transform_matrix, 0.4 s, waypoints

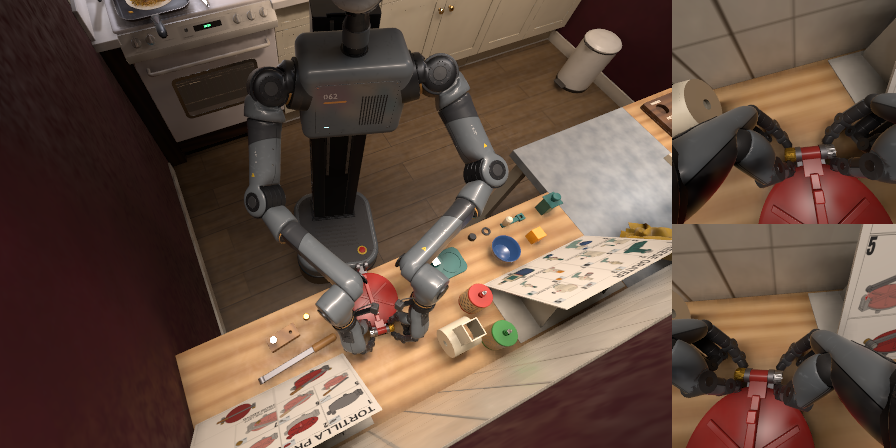R 652 -17 36, -29 52 -81, 90 -13 -41, 7, tips 15 32 122, 25 67 125, 6 45 63, -14 43 57. L 646 58 34, -19 -48 -86, -83 -38 40, 7, tips 16 -30 123, 25 -63 125, 6 -45 64, -13 -42 57. Base. Camera 810 -173 1070, -44 10 -89, 14 99 4
right matrix: 0.316 0.903 -0.293 0.652 0.847 -0.129 0.515 -0.017 0.428 -0.411 -0.805 0.036; gripper: 0.007; thumb: 0.015 0.032 0.122; index: 0.025 0.067 0.125; middle: 0.006 0.045 0.063; ring: -0.014 0.043 0.057
left matrix: 0.516 -0.834 -0.194 0.646 -0.792 -0.378 -0.480 0.058 0.327 0.402 -0.855 0.034; gripper: 0.007; thumb: 0.016 -0.030 0.123; index: 0.025 -0.063 0.125; middle: 0.006 -0.045 0.064; ring: -0.013 -0.042 0.057
base: 0.000 0.000 0.000

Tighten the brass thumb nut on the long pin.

right matrix: 0.128 0.992 0.016 0.650 0.816 -0.115 0.566 -0.016 0.563 -0.059 -0.824 0.037; gripper: 0.010; thumb: 0.015 0.030 0.122; middle: 0.006 0.044 0.064; ring: -0.013 0.042 0.057
left matrix: 0.610 -0.597 -0.521 0.647 -0.782 -0.343 -0.521 0.057 0.132 0.725 -0.676 0.038; gripper: 0.012; thumb: 0.015 -0.027 0.123; index: 0.025 -0.066 0.125; middle: 0.006 -0.044 0.067; ring: -0.013 -0.041 0.060
